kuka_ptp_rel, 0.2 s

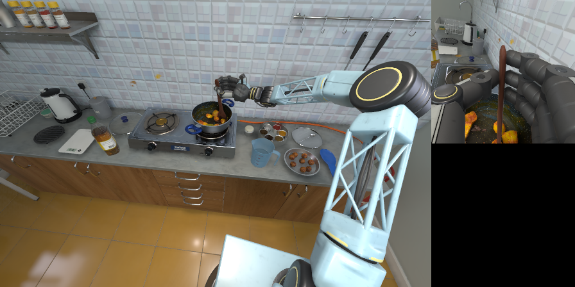R joints 14 50 41 90 84 48 -56, 832 436 377, 20 98 -6, 97 -18 16, 1, tips 0 -15 175, 30 9 178, 0 9 177, -30 10 178. Torso joints 515. Base. Head 16 48. Camera 16 225 846, 65 18 -74, 27 -96 0

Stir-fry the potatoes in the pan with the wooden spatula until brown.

PTP_REL {A1 1.60, A2 -1.76, A3 1.43, A4 4.64, A5 1.96, A6 0.12, A7 -0.53}
GRIP(0.0)
